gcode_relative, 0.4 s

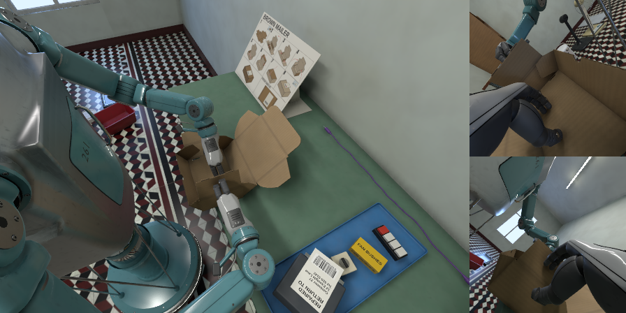R 364 -139 891, 9 73 -67, 7 67 74, 50, tips 15 14 124, 21 78 125, 4 80 125. L 404 2 818, 9 -3 -100, 11 99 -2, 45, tips 15 -19 124, 21 -80 125, 4 -79 125. Base. Camera 279 -422 1467, 26 55 -79, 89 -45 -2

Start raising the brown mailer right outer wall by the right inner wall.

T1 G91 G1 X-8.7 Y-40.6 Z3.7 A-1.4 B0.0 C-0.1 S50.1
T2 G91 G1 X0.0 Y0.0 Z0.0 A0.0 B0.0 C0.0 S62.6
T2 M100 (thumb) 0.0 2.7 0.1
